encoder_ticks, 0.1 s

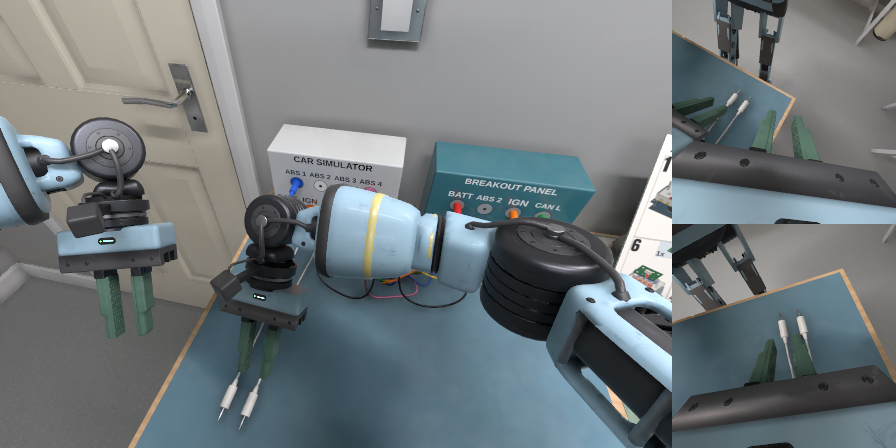R joints 100 -3 -92 68 -63 87 -96, 367 114 51, -64 18 -75, 27 96 -1, 23. L joints 121 49 -103 101 -54 103 -122, 379 252 148, -66 -7 -75, -10 100 -1, 23. Torso joints 409. Base. Head 0 46. Camera 193 0 516, 70 0 -72, 0 -100 0
3189,2011,1006,2821,1332,3034,960,23,3428,2605,876,3193,1439,3223,656,23,409,0,0,2048,2048,2569

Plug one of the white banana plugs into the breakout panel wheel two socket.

3187,2013,1004,2831,1329,3027,967,23,3428,2605,876,3193,1440,3223,657,23,409,0,0,2048,2048,2569
